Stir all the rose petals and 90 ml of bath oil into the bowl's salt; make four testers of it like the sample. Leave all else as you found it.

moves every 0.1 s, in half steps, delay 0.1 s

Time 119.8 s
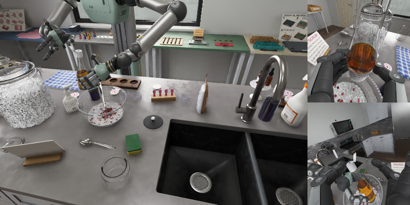C537 R394566462559500419422526443059t500461645i523603629m500537647r477602629e310589581 L408608449408534480479500598043t500533645i523479646m500473645r477471646e527545505

R486496524
R496498511
hold
hold
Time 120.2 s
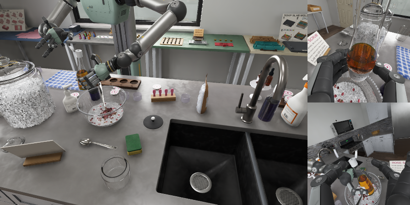C537 R392566465559500419422526443059t500461645i523603629m500537647r477602629e308589584 L408608449408534480479500598043t500533645i523479646m500473645r477471646e527545505

hold
hold
hold
hold
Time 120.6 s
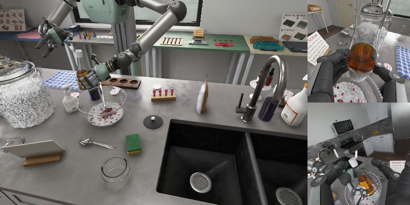C537 R392566465559500419422526443059t500461645i523603629m500537647r477602629e308589584 L408608449408534480479500598043t500533645i523479646m500473645r477471646e527545505

hold
hold
hold
hold
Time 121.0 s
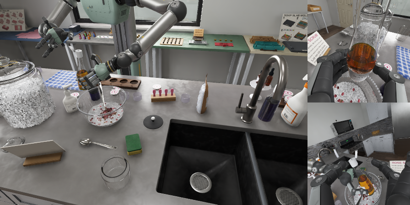C537 R392566465559500419422526443059t500461645i523603629m500537647r477602629e308589584 L408608449408534480479500598043t500533645i523479646m500473645r477471646e527545505

hold
hold
hold
hold
